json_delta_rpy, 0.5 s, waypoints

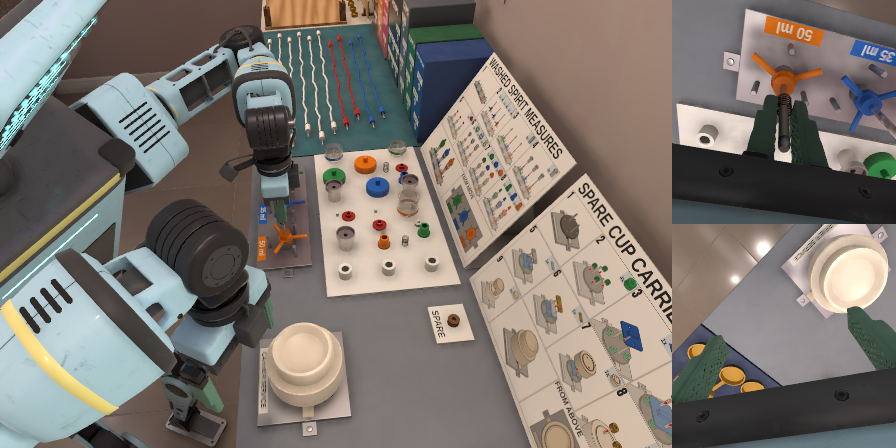R 497 -22 237, 0 0 -100, 0 100 0, 110. L 335 338 103, -1 0 -100, -50 87 0, 14. Base. Camera 737 -219 755, -31 63 -71, 91 41 -4

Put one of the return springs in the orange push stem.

{"right": {"position": {"x": 0.0, "y": 0.0, "z": -0.1}}, "left": {"position": {"x": -0.8, "y": 0.2, "z": -28.8}, "rotation": {"roll": 0.0, "pitch": -0.1, "yaw": 0.0}, "grip": 0.08}}
